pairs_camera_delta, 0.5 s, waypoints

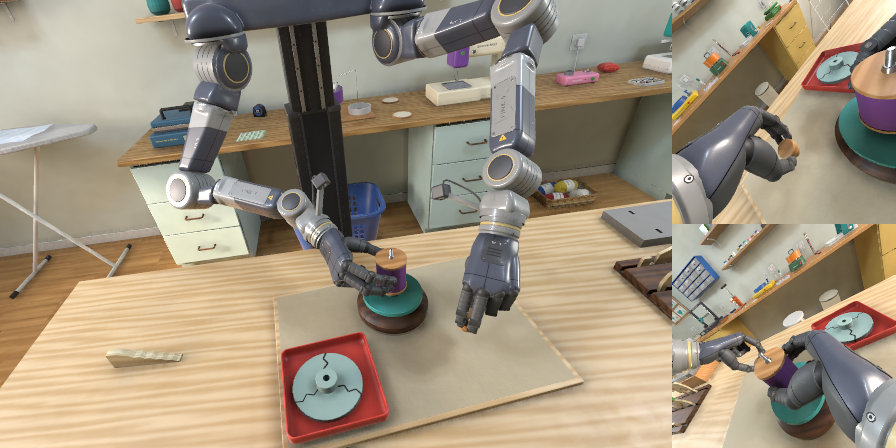R 96 86 631, 95 31 -2, -20 57 -80, 46, tips 17 16 124, 25 77 125, 7 77 125, -10 43 56, -22 41 51. L 219 149 574, 0 87 50, 42 -45 79, 25, tips 15 -26 124, 24 -65 125, 6 -66 125, -10 -42 56, -22 -42 51. Base. Camera 542, -11 -82 -57

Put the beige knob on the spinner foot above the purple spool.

R: position x=+0 y=+2 z=+1 rotation rx=+0.3 ry=-0.1 rz=+0.2 grip=-15 thumb thumb_x=-1 thumb_y=+30 thumb_z=-8 index index_x=-2 index_y=-15 index_z=-3 middle middle_x=-1 middle_y=-16 middle_z=-5 ring ring_x=+0 ring_y=+0 ring_z=+0 little little_x=+0 little_y=+0 little_z=+0 | L: position x=-19 y=-66 z=-37 rotation rx=-11.1 ry=-31.5 rz=-5.2 grip=-15 thumb thumb_x=+3 thumb_y=-26 thumb_z=-10 index index_x=-2 index_y=+13 index_z=-4 middle middle_x=-1 middle_y=+14 middle_z=-5 ring ring_x=+0 ring_y=+0 ring_z=+0 little little_x=+1 little_y=+1 little_z=+1 | base forward=+0 left=+0 turn_left=+0.0
